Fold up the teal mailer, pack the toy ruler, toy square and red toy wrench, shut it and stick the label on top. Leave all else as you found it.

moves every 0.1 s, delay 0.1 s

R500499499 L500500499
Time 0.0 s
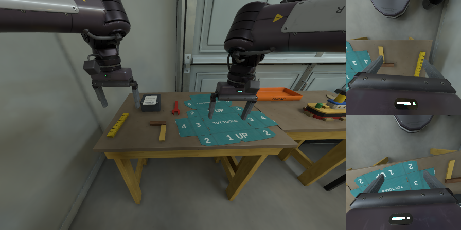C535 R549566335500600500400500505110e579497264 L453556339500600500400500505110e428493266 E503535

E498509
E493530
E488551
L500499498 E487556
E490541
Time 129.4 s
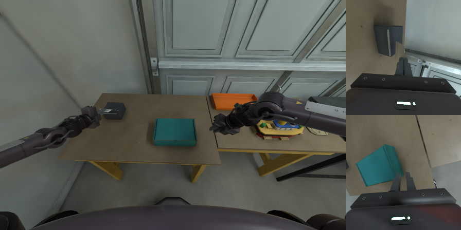C549 R552631335469591529588538474014e625545265 L398627368515542589507409542000e370560242 E500549

L571499490500527500500
R499499500499502500512 L571500490501527500500
R491498505495513499500 L570500488500527499500
R482497511491526498500 L569499487500527499500e507507527
R476496513488532498500 L567499487500527500500
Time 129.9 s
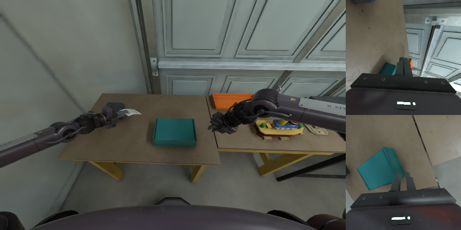C549 R549631337474592528584536460014e622543269 L436626362556542571526409533000e371563247 E500549

R475496514488533498500e461486546 L566500487500528500500
R476495513488533498500 L567500486500528500500
R477495511488533498500 L567499485500527500500
R477495510488533498500 L568498484500527500500
R477495511488533497500e452497530 L567499484500527500500
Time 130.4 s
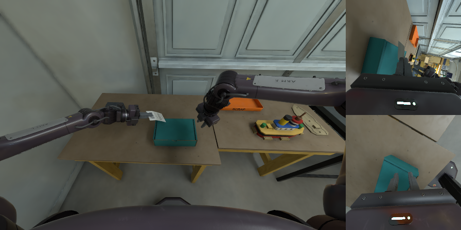C549 R536629344492598516544517412026e602537291 L473626355584542534539409516000e379566265 E500549

R476496511488532497500e448493526 L566499485500527500500e540501550
R477495510489530498500e450492520 L560499486500525500500
R486496506493519499500e469494510 L536499491500515501500
Re487499504 L512499495
L501498497501500500500
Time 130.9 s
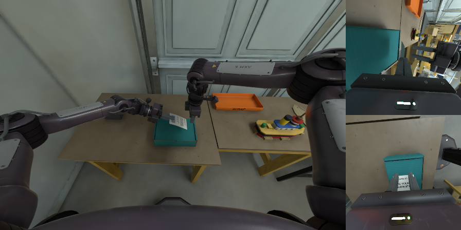C550 R525627348500600499498499400026e579534301 L500626349591542498542409500000e396567286 E500549

R501499497501500500500
hold
hold
hold
hold
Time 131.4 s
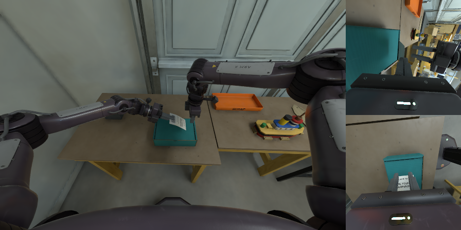C549 R525627349500600500498500400026e579534302 L500626349591542499542409499000e396567287 E500549

R502499498
R502499499
R502499499
hold
hold
hold
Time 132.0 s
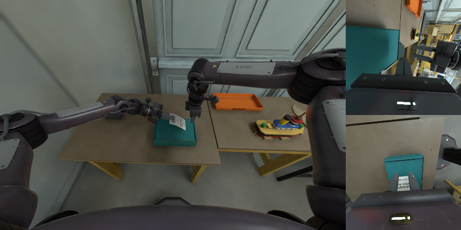C549 R526627349500600500498500400026e579534302 L500626349591542499542409499000e396567287 E500549

L494520499
R498502499 L488538499500499500500
R487515499 L487537498
R475527500500499500500 L488524499
R471532500 L489518499
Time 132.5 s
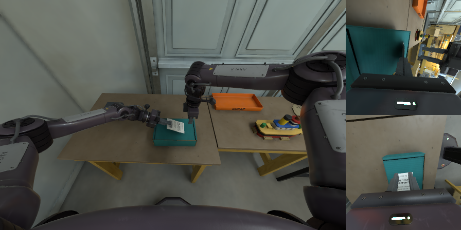C549 R522631349500600500499500400026e577536303 L496639349591542499542409500000e397572287 E500549

R475531499 L491514499
R484526498 L496508499
R492522498 L500502498
R498517499
R501513499
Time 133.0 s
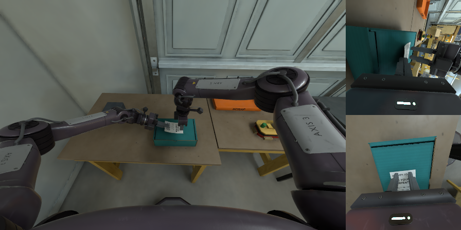C550 R512646349501600500499500400026e566546307 L493644349591542499542409500000e398574286 E500549

R501507499
hold
hold
L501500499500500500510
hold
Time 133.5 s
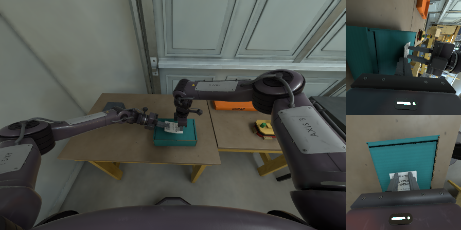C549 R512648350500600501499501400026e565547308 L493644350591542500542409499000e398574287 E500549

hold
hold
L498499499
L488497500
L478495500
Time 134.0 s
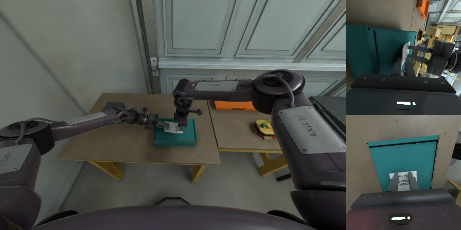C549 R512648350500600501499501400026e565548308 L492644349591542500542409499011e398574287 E500549

L472492500
R500503498 L471487501
R498492498 L473473501
R493482498 L478463500
R480487499e481493501 L487473498
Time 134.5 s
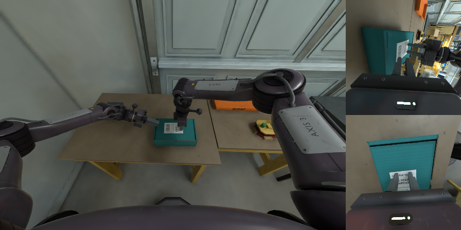C550 R511646349500600500499500400026e565547307 L477635349591542500542409500011e391569281 E500549

R470502498 L496489497
R480514498
R496518499
R504512500
R503505499
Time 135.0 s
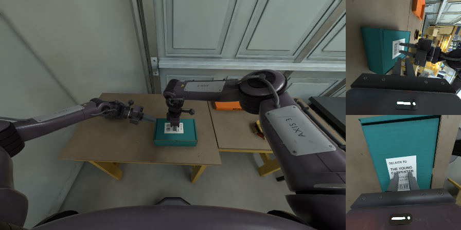C549 R503648349500600500499500400026e557548308 L475630350591542500542409499011e389565280 E500549

R501494499
R496483499
R480487499 L501499499
R470500497
R480512497 L500498497500500500500
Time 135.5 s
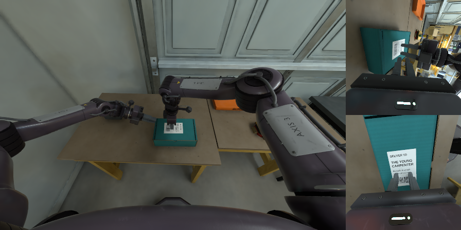C550 R496644349500600500499500400026e553546307 L475631349591542499542409500011e388565279 E500549

R496515499
R504511500
R504506499
hold
hold
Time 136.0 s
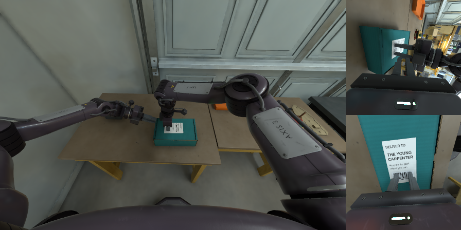C549 R493648350500600501499501400026e548550308 L475630350591542499542409500011e388565280 E500549

hold
hold
L502500501
hold
hold
L501499500
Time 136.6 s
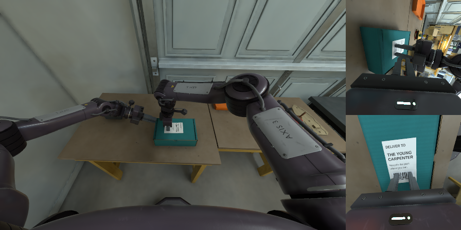C549 R493648350500600501499501400026e548550308 L475631350591542499542409500011e389565281 E500549

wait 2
R505487499 L484490493500500500540
R508470497499500500524e506479499 L467480486
R517463492e521475499 L460476482
R528469485 L463477480
R536475483 L479485487
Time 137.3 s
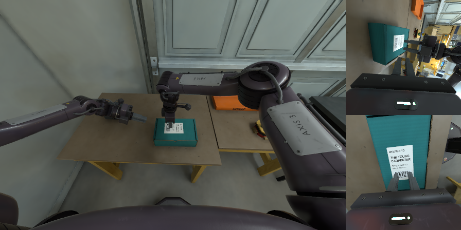C550 R498636347500600500499500400029e554542307 L461623344591542500542409500013e382560271 E500549

R539479484 L495495496
R539482486e533478490 L502500500
R539483486e531476487
R537481484
R534481483
